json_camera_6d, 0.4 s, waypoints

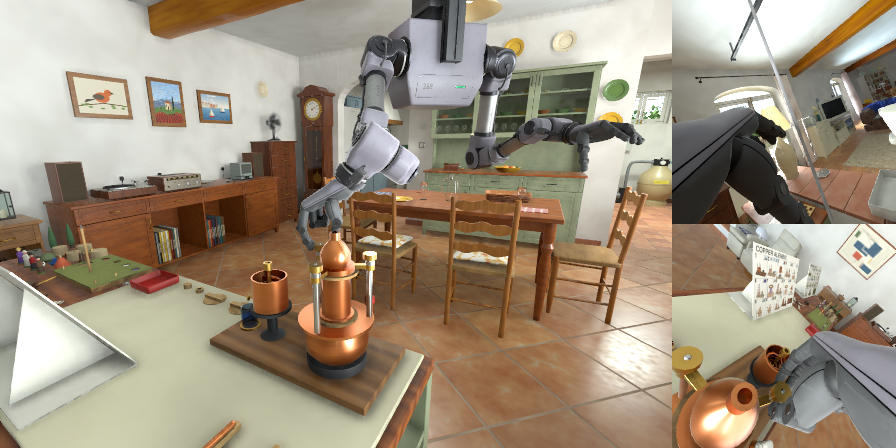R -32 41 675, 2 97 25, -96 -5 27, 25, tips 15 27 124, 22 66 126, 5 67 126, -11 40 65, -27 37 59. L 700 -183 850, -8 86 -51, -30 46 84, 96, tips 15 12 123, 26 -105 124, 5 -106 125, -16 -106 122, -40 -102 103. Base. Camera 467, -1 -97 -25
{"right": {"position": [-0.032, 0.041, 0.675], "rotation": [-0.275, 0.240, -0.931, -0.961, -0.052, 0.271], "gripper": 0.025, "thumb": [0.015, 0.027, 0.124], "index": [0.022, 0.066, 0.126], "middle": [0.005, 0.067, 0.126], "ring": [-0.011, 0.040, 0.065], "little": [-0.027, 0.037, 0.059]}, "left": {"position": [0.700, -0.183, 0.850], "rotation": [-0.951, -0.222, -0.217, -0.299, 0.462, 0.835], "gripper": 0.096, "thumb": [0.015, 0.012, 0.123], "index": [0.026, -0.105, 0.124], "middle": [0.005, -0.106, 0.125], "ring": [-0.016, -0.106, 0.122], "little": [-0.040, -0.102, 0.103]}, "base": [0.000, 0.000, 0.000]}

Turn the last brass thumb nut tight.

{"right": {"position": [-0.032, 0.041, 0.676], "rotation": [0.608, 0.184, -0.772, -0.794, 0.160, -0.587], "gripper": 0.031, "thumb": [0.015, 0.023, 0.124], "index": [0.022, 0.069, 0.126], "middle": [0.005, 0.070, 0.125], "ring": [-0.011, 0.040, 0.065], "little": [-0.027, 0.037, 0.059]}, "left": {"position": [0.700, -0.183, 0.850], "rotation": [-0.951, -0.222, -0.217, -0.299, 0.463, 0.835], "gripper": 0.096, "thumb": [0.015, 0.012, 0.123], "index": [0.026, -0.105, 0.124], "middle": [0.005, -0.106, 0.125], "ring": [-0.016, -0.106, 0.122], "little": [-0.040, -0.102, 0.103]}, "base": [0.000, 0.000, 0.000]}
